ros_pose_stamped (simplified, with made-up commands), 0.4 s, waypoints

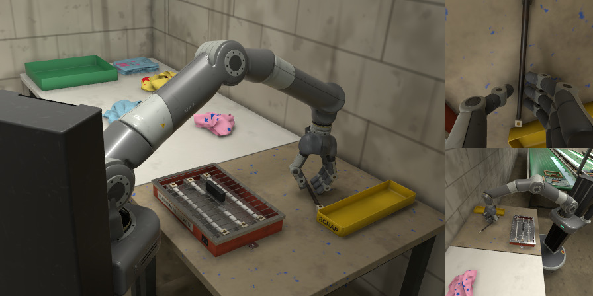R 660 -360 37, -2 3 -100, 43 -90 -4, 22, tips 0 -23 176, 30 21 178, 0 22 178, -30 22 178. Base. Camera -610 -473 751, 86 27 -44, 33 -94 5
pose: {position: {x: 0.6596, y: -0.3601, z: 0.0366}, orientation: {x: -0.976, y: -0.218, z: 0.005, w: 0.017}}
gripper: {position: 0.0216}
thumb: {thumb_x: 0.0000, thumb_y: -0.0233, thumb_z: 0.1756}
index: {index_x: 0.0303, index_y: 0.0213, index_z: 0.1783}
middle: {middle_x: 0.0000, middle_y: 0.0216, middle_z: 0.1783}
ring: {ring_x: -0.0303, ring_y: 0.0219, ring_z: 0.1783}
base: {forward: 0.0000, left: 0.0000, turn_left: 0.000}

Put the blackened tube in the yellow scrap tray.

pose: {position: {x: 0.6607, y: -0.3615, z: 0.0188}, orientation: {x: -0.976, y: -0.218, z: 0.002, w: 0.013}}
gripper: {position: 0.0222}
thumb: {thumb_x: 0.0000, thumb_y: -0.0231, thumb_z: 0.1756}
index: {index_x: 0.0303, index_y: 0.0228, index_z: 0.1789}
middle: {middle_x: 0.0000, middle_y: 0.0215, middle_z: 0.1785}
ring: {ring_x: -0.0303, ring_y: 0.0217, ring_z: 0.1782}
base: {forward: 0.0008, left: 0.0000, turn_left: 0.000}
